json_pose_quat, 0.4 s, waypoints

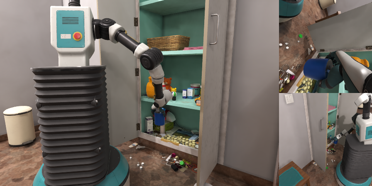R 210 -528 450, 41 -39 -82, 69 73 0, 71, tips 15 5 124, 21 92 125, 4 91 125, -13 87 121, -27 86 110. Camera -1030 -253 860, 98 -10 -19, -11 -99 -2
{"arm": {"position": [0.210, -0.528, 0.450], "rotation": [0.278, 0.354, 0.886, -0.110], "gripper": 0.071, "thumb": [0.015, 0.005, 0.124], "index": [0.021, 0.092, 0.125], "middle": [0.004, 0.091, 0.125], "ring": [-0.013, 0.087, 0.121], "little": [-0.027, 0.086, 0.110]}}

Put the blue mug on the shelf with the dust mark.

{"arm": {"position": [0.270, -0.625, 0.543], "rotation": [0.294, 0.297, 0.906, -0.067], "gripper": 0.057, "thumb": [0.014, 0.035, 0.120], "index": [0.020, 0.075, 0.125], "middle": [0.004, 0.083, 0.124], "ring": [-0.012, 0.083, 0.121], "little": [-0.027, 0.088, 0.109]}}
